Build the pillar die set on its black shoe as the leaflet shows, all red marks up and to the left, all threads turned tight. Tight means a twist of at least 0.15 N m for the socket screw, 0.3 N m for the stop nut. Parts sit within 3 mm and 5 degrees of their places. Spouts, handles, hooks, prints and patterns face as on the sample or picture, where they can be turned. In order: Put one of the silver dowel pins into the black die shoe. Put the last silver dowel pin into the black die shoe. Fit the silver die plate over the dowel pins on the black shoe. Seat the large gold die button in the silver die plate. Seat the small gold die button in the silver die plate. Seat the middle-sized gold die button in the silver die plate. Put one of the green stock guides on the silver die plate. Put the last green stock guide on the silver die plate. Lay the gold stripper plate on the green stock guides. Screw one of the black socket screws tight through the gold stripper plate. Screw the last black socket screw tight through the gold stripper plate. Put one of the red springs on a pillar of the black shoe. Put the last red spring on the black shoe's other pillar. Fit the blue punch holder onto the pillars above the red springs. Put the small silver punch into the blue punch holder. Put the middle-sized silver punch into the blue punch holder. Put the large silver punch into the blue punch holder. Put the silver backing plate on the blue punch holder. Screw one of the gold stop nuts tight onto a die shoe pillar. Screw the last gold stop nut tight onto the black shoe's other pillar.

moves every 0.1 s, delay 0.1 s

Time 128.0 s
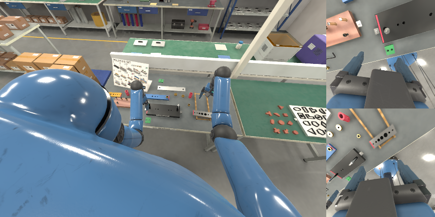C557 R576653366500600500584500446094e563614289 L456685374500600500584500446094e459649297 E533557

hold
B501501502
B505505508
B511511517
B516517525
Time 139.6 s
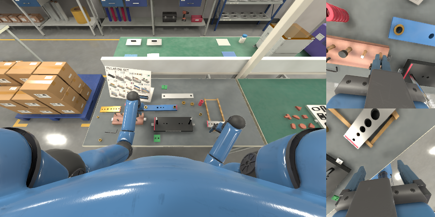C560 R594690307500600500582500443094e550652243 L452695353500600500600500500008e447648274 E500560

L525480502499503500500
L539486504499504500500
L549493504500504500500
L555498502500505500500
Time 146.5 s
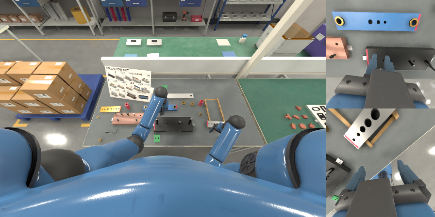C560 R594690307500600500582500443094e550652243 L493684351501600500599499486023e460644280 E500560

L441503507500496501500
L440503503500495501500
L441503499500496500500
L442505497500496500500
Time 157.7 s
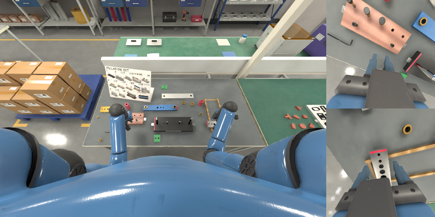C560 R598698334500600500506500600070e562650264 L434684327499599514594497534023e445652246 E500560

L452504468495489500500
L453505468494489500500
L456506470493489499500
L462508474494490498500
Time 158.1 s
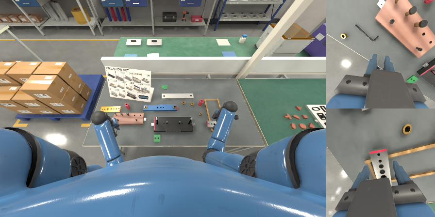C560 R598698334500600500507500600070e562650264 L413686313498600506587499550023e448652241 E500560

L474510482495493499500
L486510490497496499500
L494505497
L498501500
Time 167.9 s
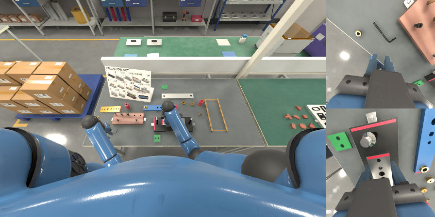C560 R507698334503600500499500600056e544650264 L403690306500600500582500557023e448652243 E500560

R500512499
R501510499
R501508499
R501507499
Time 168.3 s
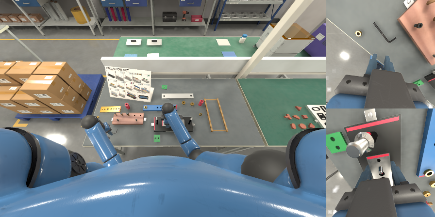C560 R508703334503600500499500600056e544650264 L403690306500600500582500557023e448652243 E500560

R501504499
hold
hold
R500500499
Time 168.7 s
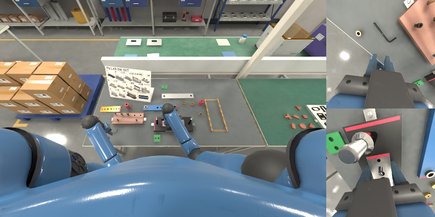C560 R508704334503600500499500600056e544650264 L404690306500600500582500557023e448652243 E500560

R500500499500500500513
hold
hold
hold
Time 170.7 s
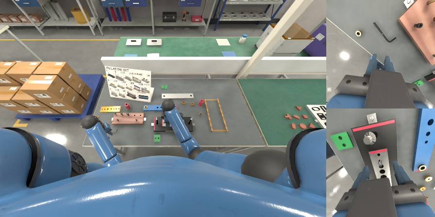C560 R508692334503600500500500600069e543650265 L403690306500600500582500557023e448652243 E500560

R514480510500502500500
R522487516500503500500
R531495522500504500500
R539501527500504500500
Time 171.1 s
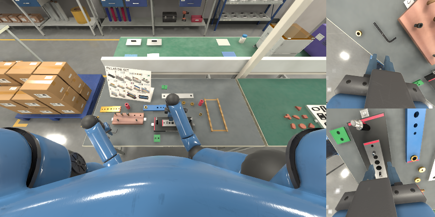C560 R517685341503600500505499600038e544649270 L404690306500600500582500557023e448652243 E500560

R544504529500504500500
R546506528500505500500
R547508524500505500500
R549508519501505500500
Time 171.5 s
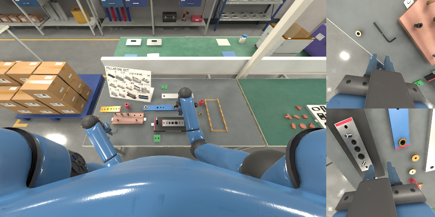C560 R534687352502600500511500599038e547647275 L403690306500600500582500557023e448652243 E500560

R552508513501505500500
R554508508500505500500
R555509504500505500500
R554510501501505500500
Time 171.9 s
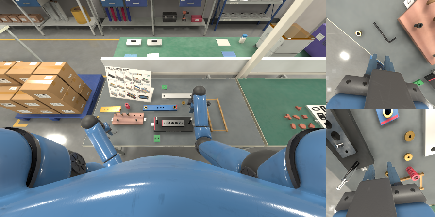C560 R558691358501600500518500598038e553646279 L404690306500600500582500557023e448652243 E500560

R549512500501504500500
R540515499500503500500
R526514499500503500500
R512512500
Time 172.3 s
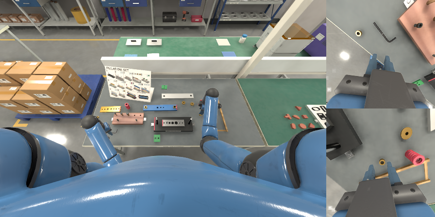C560 R577697358500600500524500597038e560646280 L403690306500600500582500557023e448652243 E500560

R504507500
hold
hold
hold
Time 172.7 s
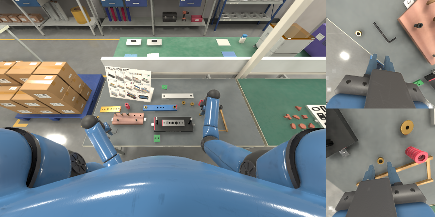C560 R580699358500600500525500597038e561645280 L404690306500600500582500557023e448652243 E500560

hold
hold
R500505500
R500511500
R500516500
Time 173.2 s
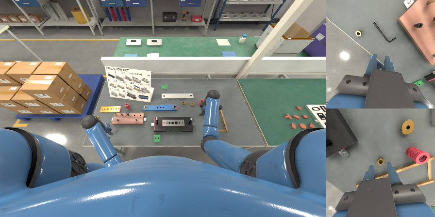C560 R580701358500600500525500597038e561645280 L403690306500600500582500557023e448652243 E500560

R500518500
R500516500
R500513500
hold
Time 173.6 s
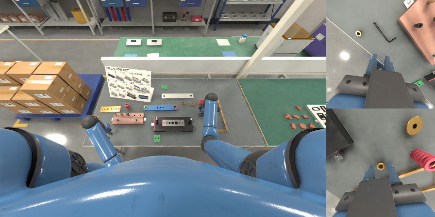C560 R580708358500600500525500597038e561645280 L403690306500600500582500557023e448652243 E500560

R500501500
hold
R500500499500500500462
hold
hold
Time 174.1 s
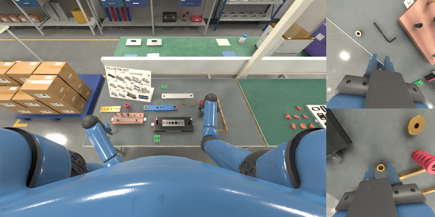C560 R580709358500600500525500597038e561645280 L403690306500600500582500557023e448652243 E500560

hold
hold
hold
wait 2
R500492500
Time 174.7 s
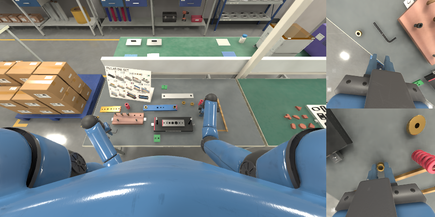C560 R580709358500600500525500597022e561645280 L403690306500600500582500557023e448652243 E500560

R499485500
R494479499500499500500
R486475498500497500500
R473476496500496500500
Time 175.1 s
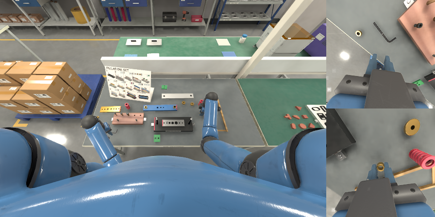C560 R578704357500600500525500597022e560646279 L403690306500600500582500557023e448652243 E500560

R460481495500496500500
R450486493500495500500
R445490492499494500500
R444493490499494501500
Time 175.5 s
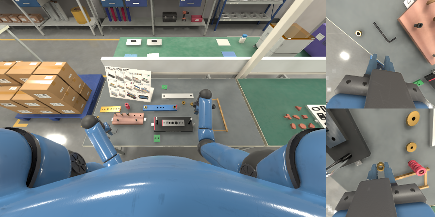C560 R562695355501600501518499598022e555647276 L403690306500600500582500557023e448652243 E500560

R444495488500494501500
R448494485500494501500
R453493480500494501500
R464493475500495500500
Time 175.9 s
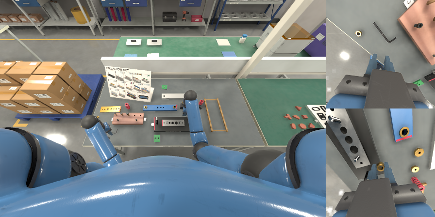C560 R538692350501600500509500600022e549648272 L404690306500600500582500557023e448652243 E500560

R476495472500496500500
R486502473499497501500
R491509478499497501500
R495513487
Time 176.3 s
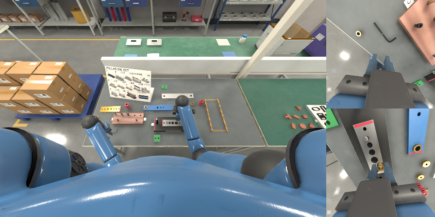C560 R526691338500600500502500600022e548650264 L404690306500600500582500557023e448652243 E500560

R498513495500498500500
R499508498
R500502500
R500500500
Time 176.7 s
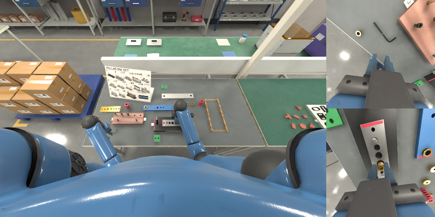C560 R524696334500600500499500600022e549651260 L403690306500600500582500557023e448652243 E500560

hold
hold
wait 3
R501504500
R501507499
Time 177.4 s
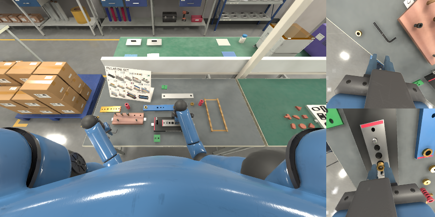C560 R524696334500600500499500600022e549651260 L403690306500600500582500557023e448652243 E500560

R501507499
R500505500
R500504500
R500503500
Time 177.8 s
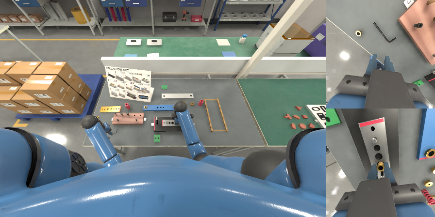C560 R525699334500600500499500600022e549651259 L403690306500600500582500557023e448652243 E500560

R500502500
hold
hold
R500503499
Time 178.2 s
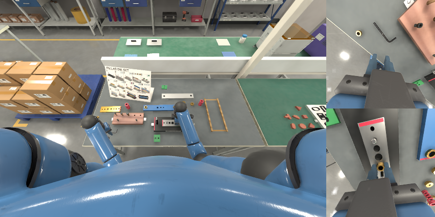C560 R525699335500600500499500600022e549651259 L403690306500600500582500557023e448652243 E500560

R500505499
hold
hold
R500502499
R500500500499500500512
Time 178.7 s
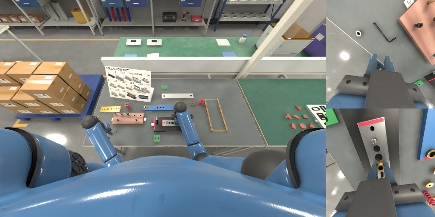C560 R525700335500600501499499600022e549651259 L403690306500600500582500557023e448652243 E500560

hold
R500500500500500500500
hold
hold
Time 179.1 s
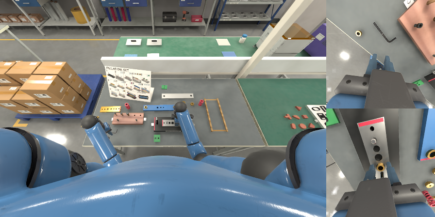C560 R525700334500600500499500600034e549651259 L404690306500600500582500557023e448652243 E500560

hold
R500497500
R500494500
R500493500
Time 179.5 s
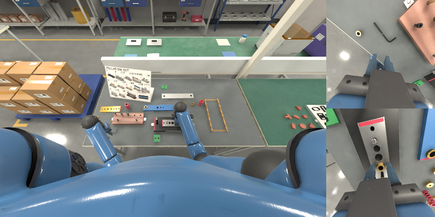C560 R525699334500600500499500600034e549651259 L403690306500600500582500557023e448652243 E500560

R500494500
hold
hold
R500500500500500500473
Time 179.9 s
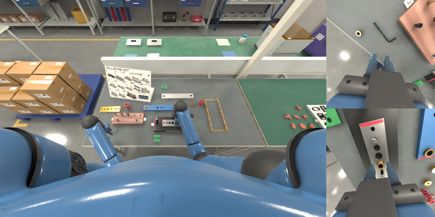C560 R525697334500600500499500600034e549651259 L403690306500600500582500557023e448652243 E500560

hold
hold
hold
hold
hold
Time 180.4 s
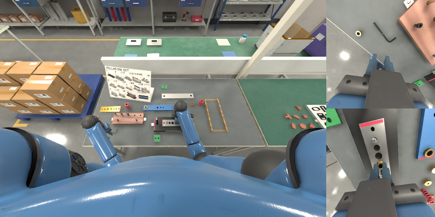C560 R525697334500600500499500600006e549651259 L403690306500600500582500557023e448652243 E500560

hold
R501502500
R501504499
R500507499
R500509499
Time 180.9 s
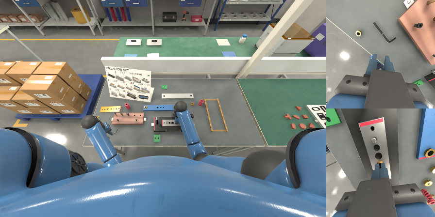C560 R525698334500600500499500600005e549651259 L404690306500600500582500557023e448652243 E500560

R500512499
R500516499
R500518499
R500517498
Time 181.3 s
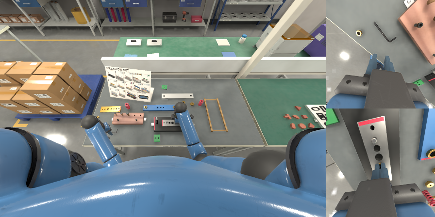C560 R525701335500600501499499600005e549651259 L403690306500600500582500557023e448652244 E500560

R500500502
hold
hold
R500501500
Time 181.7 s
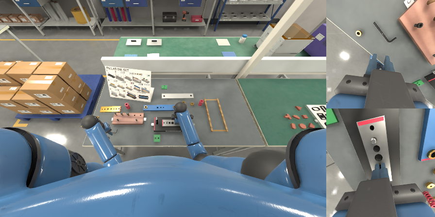C560 R525701334500600500499500600005e549651259 L404690306500600500582500557023e448652243 E500560

hold
R500497499 L499497501501500500510
R500490499 L497492504502499501500
R500481501501502500500 L491488510504498503500
